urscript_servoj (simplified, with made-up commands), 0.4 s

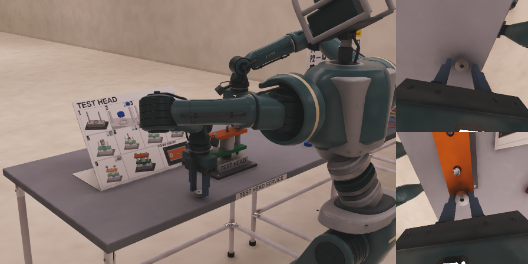R joints 117 17 -118 94 -65 70 152, 455 -49 155, 0 0 -100, 100 7 0, 28. L joints 96 62 -118 127 78 -70 -23, 341 243 25, 0 0 -100, -100 0 0, 44. Torso joints 376. Base. Camera -645 1149 628, 71 -64 -30, -67 -74 0
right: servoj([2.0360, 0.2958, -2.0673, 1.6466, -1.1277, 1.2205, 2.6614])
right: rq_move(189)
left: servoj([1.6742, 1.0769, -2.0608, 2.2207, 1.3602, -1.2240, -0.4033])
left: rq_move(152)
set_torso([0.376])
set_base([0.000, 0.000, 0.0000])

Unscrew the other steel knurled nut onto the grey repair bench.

right: servoj([1.9564, 0.3315, -1.9636, 1.6454, -1.2145, 1.2990, 1.7289])
right: rq_move(255)
left: servoj([1.8091, 1.0955, -1.9521, 2.2189, 1.5558, -1.3696, -0.4668])
set_base([0.000, 0.000, 0.0001])
